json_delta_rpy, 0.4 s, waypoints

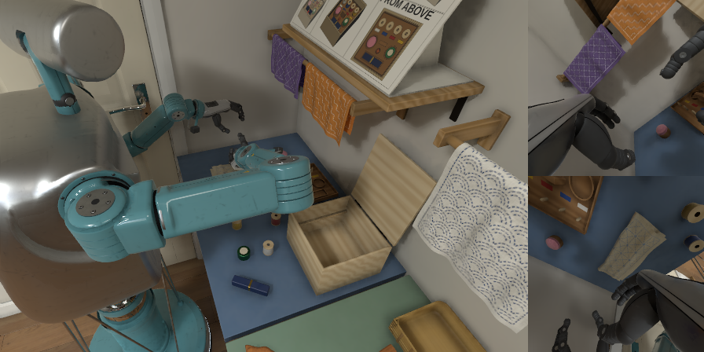R 492 115 192, 33 94 8, -25 17 -95, 48, tips 15 15 124, 21 78 125, 4 78 125. L 541 231 192, 53 -2 -85, -85 3 -53, 52, tips 16 -13 124, 21 -80 125, 4 -81 126. Base. Camera 105 -642 807, 41 63 -67, 84 -54 2

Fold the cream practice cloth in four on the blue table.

{"right": {"position": {"x": 47.6, "y": -18.3, "z": -20.0}, "rotation": {"roll": -3.0, "pitch": 41.0, "yaw": -36.4}, "thumb": {"thumb_x": 0.0, "thumb_y": 0.5, "thumb_z": 0.2}, "index": {"index_x": 0.0, "index_y": -0.6, "index_z": 0.4}, "middle": {"middle_x": 0.0, "middle_y": -0.3, "middle_z": -0.3}}, "left": {"position": {"x": 0.0, "y": 0.3, "z": 0.2}, "grip": 0.54, "thumb": {"thumb_x": -0.1, "thumb_y": -0.2, "thumb_z": 0.0}, "index": {"index_x": 0.0, "index_y": -0.2, "index_z": 0.0}, "middle": {"middle_x": 0.0, "middle_y": -0.1, "middle_z": 0.0}}, "base": {"forward": 0.0, "left": 0.3, "turn_left": 0.0}}
